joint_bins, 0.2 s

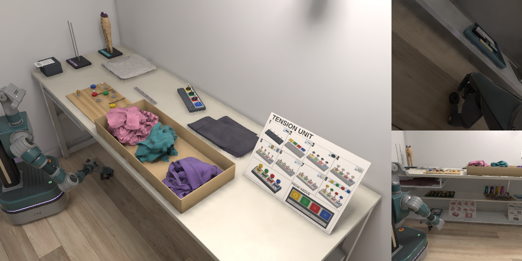R joints 33 20 -77 74 6 -43 59, 499 23 6, -1 0 -100, 95 32 -1, 21, tips 16 22 106, 17 72 107, 6 44 74, -10 40 66, -21 39 59. Torso joints 107. Base. Camera 366 -1907 1827, 33 73 -60, 91 -41 0

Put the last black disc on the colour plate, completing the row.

127 126 128 124 127 131 128 56 128 128 128 128 128 128 128 128 128 128 128 128 128 128 128 128 128 128 128
